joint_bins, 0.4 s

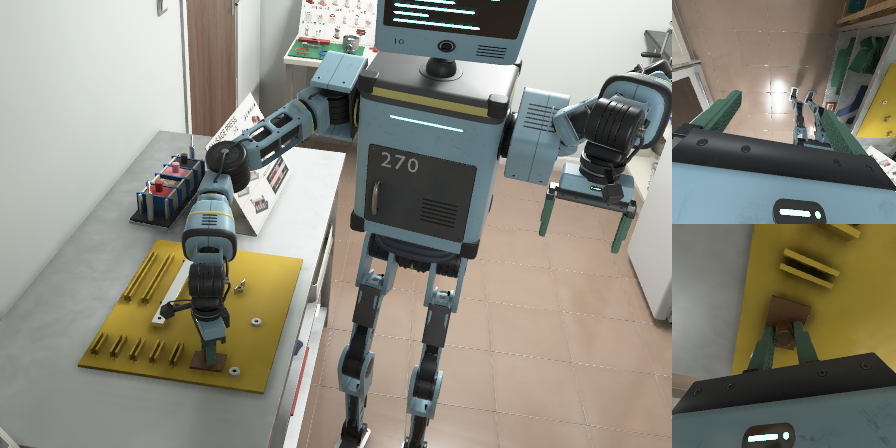R joints 77 34 -93 56 -97 70 70, 550 -331 37, -1 -2 -100, -72 -69 2, 27. L joints -27 144 38 74 134 -93 18, 479 354 506, 0 0 -100, 0 -100 0, 110. Torso joints 517. Base. Camera 1564 244 1130, -81 -24 -54, -33 94 7

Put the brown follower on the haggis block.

130 132 128 135 128 130 131 0 128 128 128 128 128 128 128 255 128 128 128 128
